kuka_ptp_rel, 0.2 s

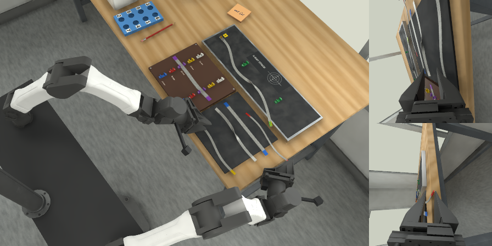R joints -21 68 84 -39 33 -111, 687 -406 807, 76 61 -21, -15 -15 -98, 20. L joints 43 52 85 -9 111 105, 544 -125 847, 78 -25 -57, -54 17 -82, 30. Camera 154 -490 1919, 28 35 -89, 78 -63 0

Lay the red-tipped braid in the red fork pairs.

R: PTP_REL {A1 -0.02, A2 1.52, A3 -1.58, A4 0.00, A5 -0.02, A6 0.18}
R: GRIP(15.9)
